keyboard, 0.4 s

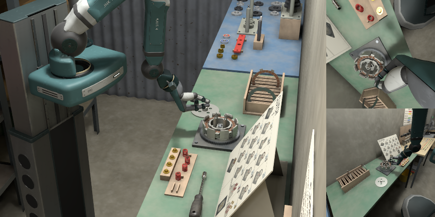R 133 912 1601, 98 16 9, -17 98 9, 0, tips 14 40 123, 18 51 125, 6 44 68. Base. Camera 1041, -1 50 86, 100 2 0

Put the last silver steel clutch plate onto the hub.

> d33 r10 w26 i13 e12 j4 z6 thumb 0 -10 2 index -1 13 1 middle 0 0 6
